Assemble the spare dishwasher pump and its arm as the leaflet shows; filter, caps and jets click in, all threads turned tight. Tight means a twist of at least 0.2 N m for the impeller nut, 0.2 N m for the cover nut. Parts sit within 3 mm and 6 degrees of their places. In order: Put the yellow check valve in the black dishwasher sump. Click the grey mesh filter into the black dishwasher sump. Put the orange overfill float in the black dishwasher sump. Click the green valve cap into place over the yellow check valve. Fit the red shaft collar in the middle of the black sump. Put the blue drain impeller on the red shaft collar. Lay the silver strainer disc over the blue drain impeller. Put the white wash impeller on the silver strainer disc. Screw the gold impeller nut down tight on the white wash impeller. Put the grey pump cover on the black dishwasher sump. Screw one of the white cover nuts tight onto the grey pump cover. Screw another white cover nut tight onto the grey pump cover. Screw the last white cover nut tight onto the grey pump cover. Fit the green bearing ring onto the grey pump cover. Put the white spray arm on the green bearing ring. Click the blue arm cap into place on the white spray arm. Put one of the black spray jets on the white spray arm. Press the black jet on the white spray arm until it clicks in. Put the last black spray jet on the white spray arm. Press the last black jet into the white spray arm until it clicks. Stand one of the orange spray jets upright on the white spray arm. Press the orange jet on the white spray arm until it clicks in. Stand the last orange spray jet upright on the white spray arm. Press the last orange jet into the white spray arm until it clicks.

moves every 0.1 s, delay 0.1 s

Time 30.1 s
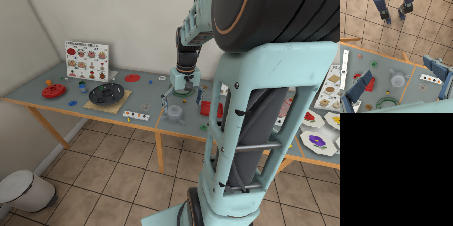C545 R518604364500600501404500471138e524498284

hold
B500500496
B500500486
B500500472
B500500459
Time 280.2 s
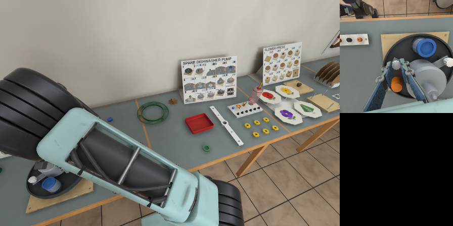C545 R395647320499600499409499458023e458529281

R500502501500555499500
R500502501501556499500
R500502501501555499500
R500502501500556499500
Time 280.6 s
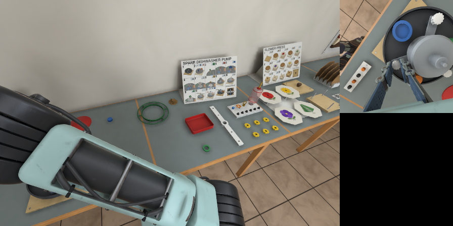C545 R395647320499600499408499539023e455531275

R500502501500554499500e491510482
R500502501500556499500
R500501502501555499500
R500501502500555499500
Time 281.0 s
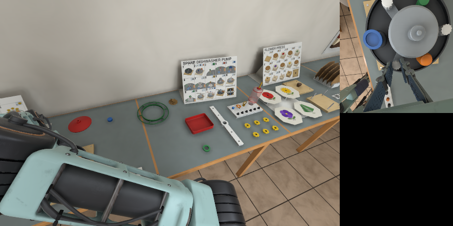C545 R395647320498600499466500594023e452534268

R500501502500555499500
R500501502500548499511
R500501502500510499500
R500501501500471499500
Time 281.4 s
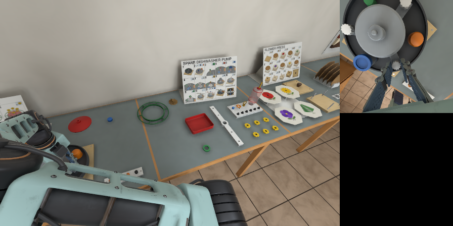C545 R396647320499600500533501594030e449538262

R499500500500452500500e504493509
R499500499500448501500
R500500499500448501500
R500500500500447500500
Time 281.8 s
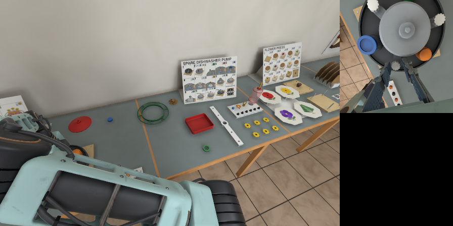C545 R395648320499600500465500594034e451536266

R500500500500447500500
R500500500500448500500
R501500500499448500500
R500499500499448500500e506495513
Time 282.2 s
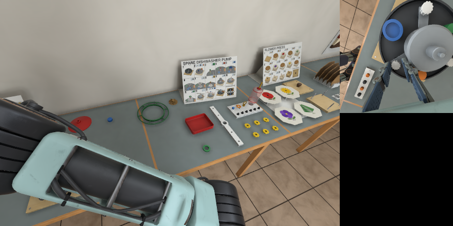C545 R396648320500600500408500540034e454533272

R499499500499449501500
R499500499500448501500
R500501500500447500500
R501500500500447500500
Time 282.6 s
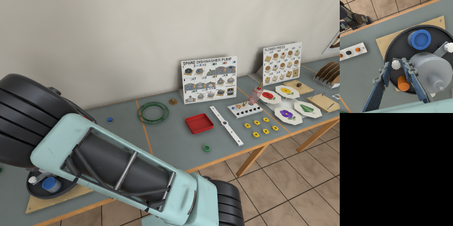C545 R395648320500600500407499463034e456530279

R500500500500449500500
R500500500499449500500
R500500500499448500500e505499513
R500500500499448501500
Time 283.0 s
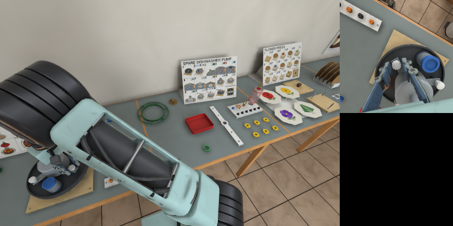C545 R395648320500600500461500408034e459529285

R500500499500449501500
R500500500500449500500
R500500500500448500500
R500500500500449500500
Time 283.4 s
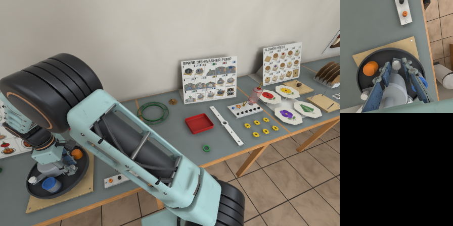C545 R395648320500600500537500407034e462529291

R500500500499447501500
R500500500499447501500
R500500500500448500500e505502512
R500500499500448500500
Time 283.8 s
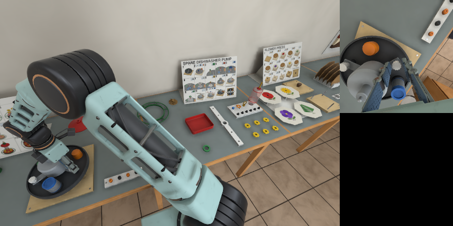C545 R396648320500600500592500461034e465529298

R499500499500448501500
R499500500499452501500
R500500500500470500500
R500500500500490500500
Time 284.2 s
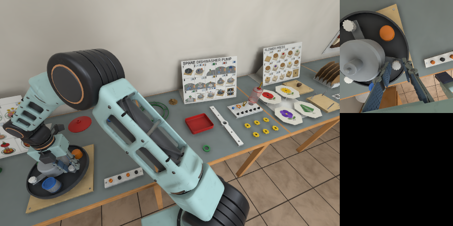C545 R395647320500600500595500532034e468530304

hold
R500500501500500500466
hold
hold
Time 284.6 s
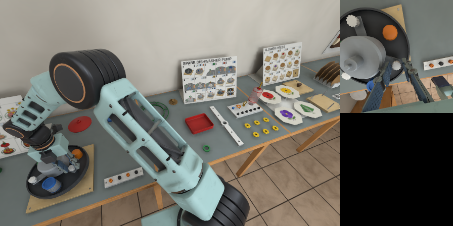C545 R395647320500600500593500536029e468531305

hold
hold
hold
hold
